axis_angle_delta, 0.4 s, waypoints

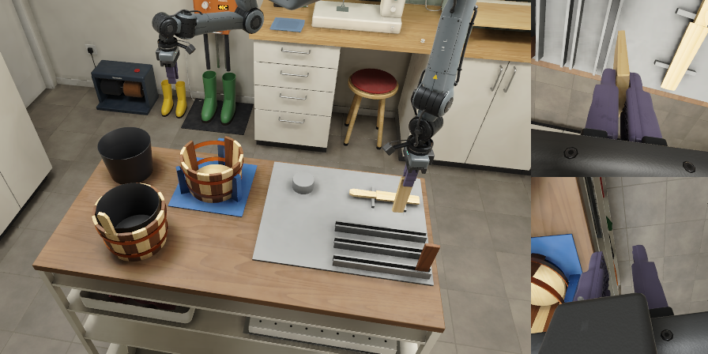R 320 -260 280, 0 0 -100, -72 -70 0, 25. L 64 633 248, 0 1 -100, -70 -71 0, 10. Base. Camera 996 1061 1155, -47 -55 -69, -76 65 1

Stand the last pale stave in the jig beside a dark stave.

right position: 0.0 0.0 0.0
left position: 6.1 -13.2 2.1; rotation: -0.03 -0.01 1.00 7.8; gripper: 0.7
base: 0.0 0.0 0.0
